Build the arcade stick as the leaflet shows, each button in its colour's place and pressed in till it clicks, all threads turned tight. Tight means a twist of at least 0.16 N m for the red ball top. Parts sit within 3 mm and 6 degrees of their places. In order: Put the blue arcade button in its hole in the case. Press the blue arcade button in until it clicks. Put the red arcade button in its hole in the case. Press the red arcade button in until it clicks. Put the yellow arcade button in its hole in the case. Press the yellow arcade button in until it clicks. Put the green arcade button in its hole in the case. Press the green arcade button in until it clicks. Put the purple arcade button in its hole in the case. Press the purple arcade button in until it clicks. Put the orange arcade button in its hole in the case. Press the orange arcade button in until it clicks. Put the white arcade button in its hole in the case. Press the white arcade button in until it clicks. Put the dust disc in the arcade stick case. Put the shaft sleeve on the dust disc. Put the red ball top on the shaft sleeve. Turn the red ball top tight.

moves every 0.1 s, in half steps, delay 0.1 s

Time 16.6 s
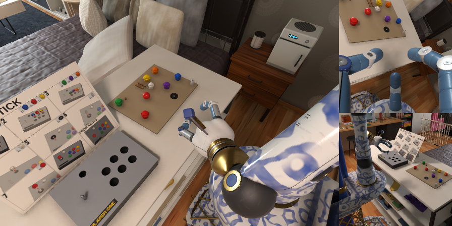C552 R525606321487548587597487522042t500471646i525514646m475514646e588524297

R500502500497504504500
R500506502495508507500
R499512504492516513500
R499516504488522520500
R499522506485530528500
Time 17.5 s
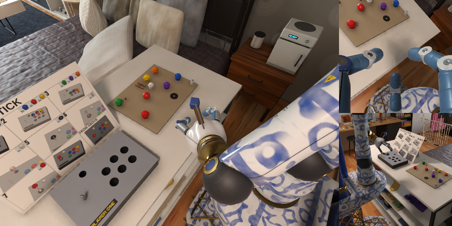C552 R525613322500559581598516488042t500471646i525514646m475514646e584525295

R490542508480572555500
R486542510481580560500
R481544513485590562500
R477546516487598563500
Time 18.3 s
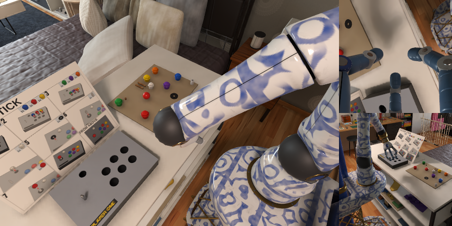C552 R518633328520586547482550415042t500471646i525514646m475514646e568527296

R456538553497632560500e462512532
R456536565497640560500e465514538
R456532577500642557500e468514543
R459530590500642555500e471516546
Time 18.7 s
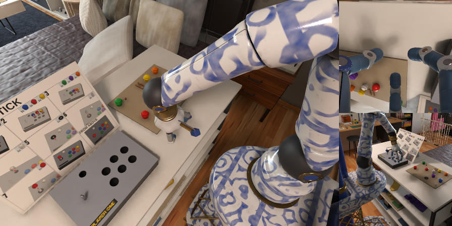C552 R508641338515595526405522476042t500471646i525514646m475514646e559530303

R463526601501642553500e477518551
R471522613499642553500e482518554
R483518619497640550500e488518555
R494516625498636546500e492520555
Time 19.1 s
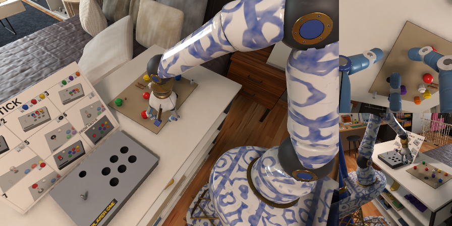C552 R500647359500599517431488571042t500471646i525514646m475514646e553534313

R503514629498632546500e496520556
R513512628498624544500e501518553
R524508626498618542500e505518552
R531506619499608540500e510518548
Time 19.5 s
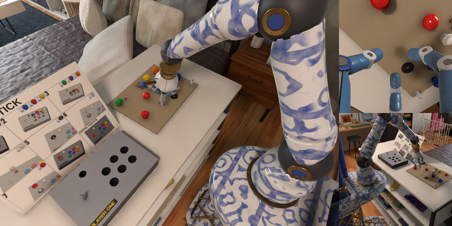C552 R500650386485597521525482595042t500471646i525514646m475514646e551538325

R539506613499602540500e512518545
R544504604499592536500e511516541
R546502594500582533500e512514535
R546502582501572531500e513514531
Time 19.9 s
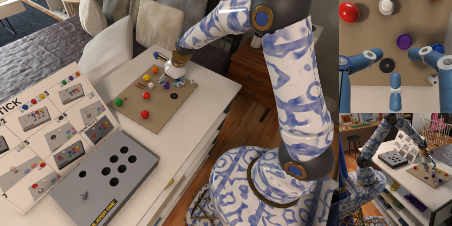C552 R506651408479593531581498559042t500471646i525514646m475514646e553542335

R542500569501560527500e512512524
R537500553500548520500e510508522
R529500542501538516500
R521500528502526513500
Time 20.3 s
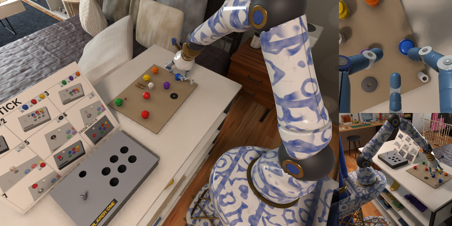C552 R516652426479588542598519509042t500471646i525514646m475514646e555545341

R513500517501514506500
R507500507502506502500
hold
hold
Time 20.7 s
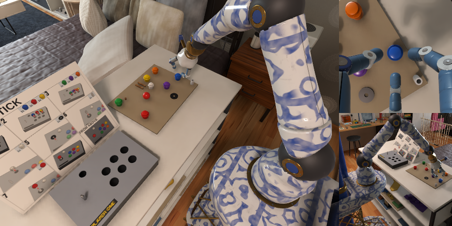C552 R520652430479587545597525496042t500471646i525514646m475514646e556546343

hold
hold
R497516504
R497536508
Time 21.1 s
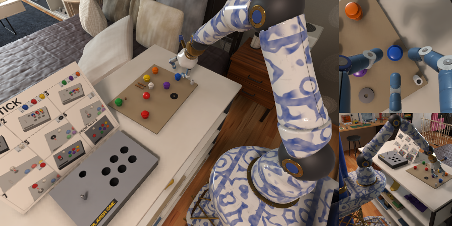C552 R520652430479586546597525496042t500471646i525514646m475514646e556546343

R494548509
R494548509t500502500i498499500m502499500
R497544508i497498499m503498499
R497538508t500506499i493496498m507496498
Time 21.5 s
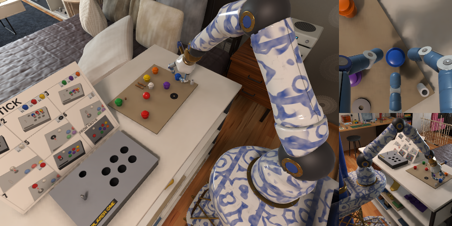C552 R519662432479587546597525496040t500472646i525514646m476514646e554551348

R497522504t500501500i499500500m501500500
Rt500503499i496498499m504498499
R500498500t500498500i502501501m498501501
Rt500499501i502501501m498501501
Rt500498501
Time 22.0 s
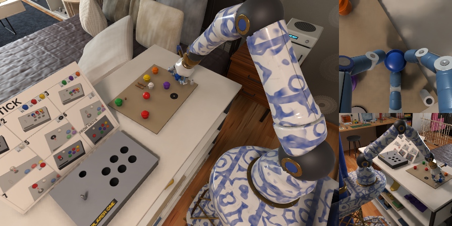C552 R518666433479587546597525496032t500475646i520512645m480512645e553554351

hold
R500500500t500501500i499500500m501500500
R500502500t500504499i495497499m505497499
Rt500502500i499499500m501499500
Rt500505500i497498500m503498500
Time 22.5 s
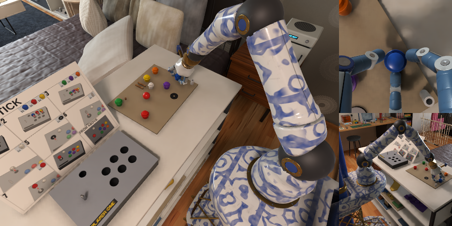C552 R518666433479586546597525496033t500475646i521512646m479512646e553554351

R500500500i497498501m503498501
Rt500505500
Rt500501500i499500500m501500500
Rt500504498i495498497m504498497
Rt500507497i491495495m509495495
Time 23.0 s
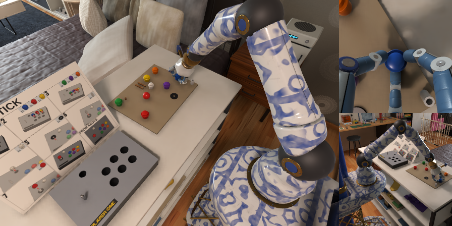C552 R518666433479586546597525496027t500479647i519511647m481511647e553554351

Rt500509496i489494494m511494494
Ri490494495m510494495
hold
hold
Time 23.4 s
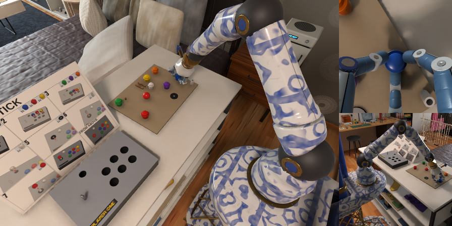C552 R518666433479586546597525496025t500480646i518510646m482510646e553554351

R500478500t500506497i492495496m509495496
R498452498t500506498i493495497m508496497
R493428484500496500500t500505498m507496497
R482422464500492500500i494496497
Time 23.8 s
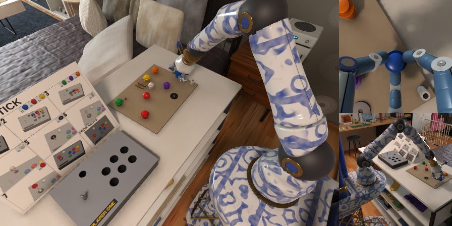C552 R518659432479586546597525497025t500480646i518510646m482510646e553552349

R469440435502486500500
R457464413502482502500m506497498
R450478404502480502500t500505498i494496498
R449482399502480502500
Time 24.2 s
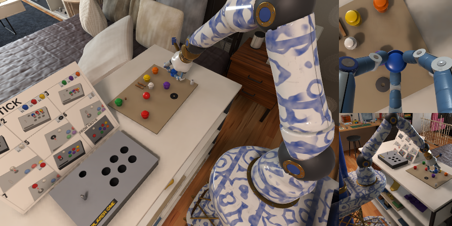C552 R510648418473585544596527508025t500480646i518510646m482510646e556542337

R451484400502480502500
R451484400502478502500
R451484402502478502500
R451482402502480502500
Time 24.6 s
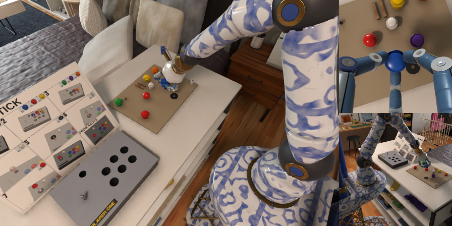C552 R500645397465584542593528523025t500480646i518510646m482510646e557536326

R449484399500480502500
R451486400500480502500
R451490402500480502500
R449492399500478500500
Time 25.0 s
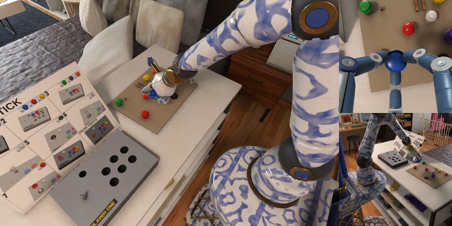C552 R489641376458583537589529536025t500480646i518510646m482510646e558532315

R449494401498480498500
R449498399498480498500
R449500401498480498500
R449502401496480497500
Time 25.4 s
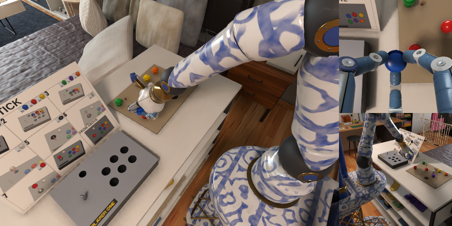C552 R478641354454583530583528549025t500480646i518510646m482510646e556531305

R449504399496480497500e487506471
R449504399499478496500
R451504402499478496500
R449504401496480497500
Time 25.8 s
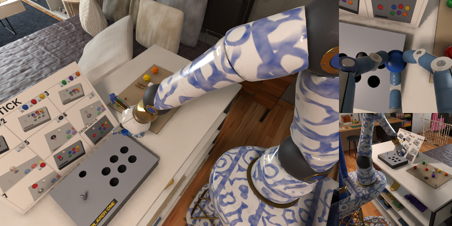C552 R467641333452585522575526561025t500480646i518510646m482510646e552532297

R449504399496480497500
R450506404496480497500
R460524420498484498500
R470544442498488498500
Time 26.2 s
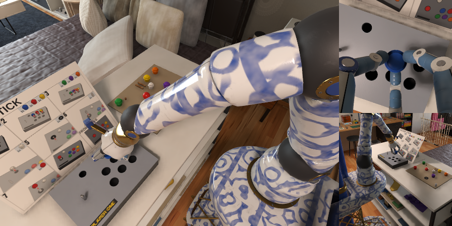C552 R457643312452587514567526570025t500480646i518510646m482510646e547535290

R483548469498492500500
R496540489
R502522500
hold
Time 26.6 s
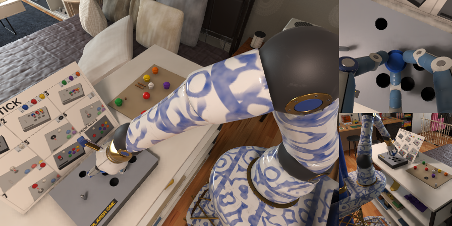C552 R454652306452587511564526573025t500480646i518510646m482510646e540539288

hold
hold
R500500500
R500502500
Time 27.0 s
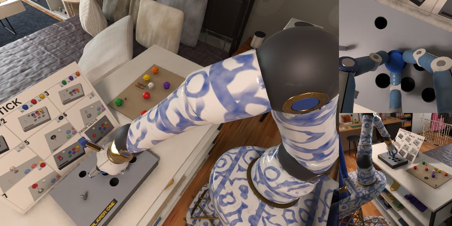C552 R454653306452587511564526573025t500480646i518510646m482510646e539539289

R502510500502500502500
R504518501
R502520500502500502500
R500516500
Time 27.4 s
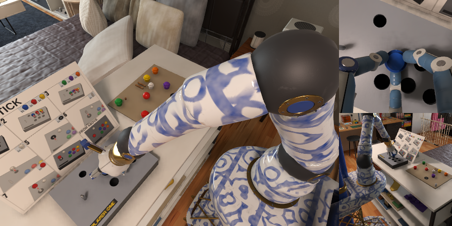C552 R454655306451586512563526573025t500480646i518510646m482510646e538540289

R500514500
R500510500
R500506500
hold
